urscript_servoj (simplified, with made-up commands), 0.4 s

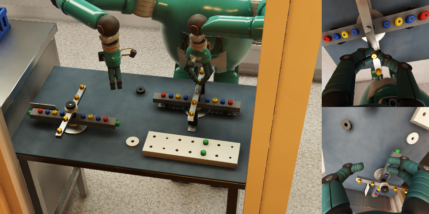R joints 133 89 -86 115 110 -91 35, 459 -263 152, 0 0 -100, 94 34 0, 47, tips 0 -33 129, 12 32 131, -12 31 131. L joints 137 48 -83 127 -72 80 0, 335 16 99, 1 2 -100, -28 -96 -2, 7, tips 0 13 145, 12 -11 146, -12 -12 146. Torso joints 340. Base. Camera 1830 212 1303, -73 -17 -66, -19 98 -4
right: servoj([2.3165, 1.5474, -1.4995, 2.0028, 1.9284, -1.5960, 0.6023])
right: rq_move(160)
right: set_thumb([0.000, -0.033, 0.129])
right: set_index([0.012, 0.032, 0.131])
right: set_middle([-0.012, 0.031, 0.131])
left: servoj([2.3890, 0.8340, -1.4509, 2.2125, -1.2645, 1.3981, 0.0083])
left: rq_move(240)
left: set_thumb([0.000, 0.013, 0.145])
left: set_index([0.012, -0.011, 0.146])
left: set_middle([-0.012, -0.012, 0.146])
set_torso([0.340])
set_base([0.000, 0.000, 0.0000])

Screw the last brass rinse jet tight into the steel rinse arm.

right: servoj([2.3172, 1.5471, -1.4992, 2.0010, 1.9289, -1.5970, 0.6012])
right: rq_move(159)
right: set_thumb([0.000, -0.032, 0.129])
right: set_middle([-0.012, 0.032, 0.131])
left: servoj([2.3124, 0.8286, -1.3657, 2.2307, -1.3110, 1.4627, -0.8087])
left: rq_move(255)
left: set_thumb([0.000, 0.003, 0.141])
left: set_index([0.012, -0.004, 0.143])
left: set_middle([-0.012, -0.005, 0.143])
set_base([0.000, 0.000, 0.0001])
